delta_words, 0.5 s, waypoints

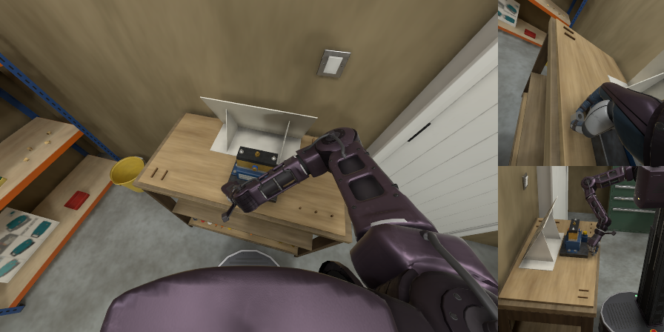R -74 620 247, 0 100 0, -61 0 79, 5, tips 12 27 104, 13 51 106, 6 37 56, -8 34 51, -18 33 46. Base. Head 0 57. Camera 653, 0 84 54, 100 0 0

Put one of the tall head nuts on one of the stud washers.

R right 37 up 86 away 20 cw 1 close 5t501512496i502488496m500500498r500500498l500501498 B500500500 E500500
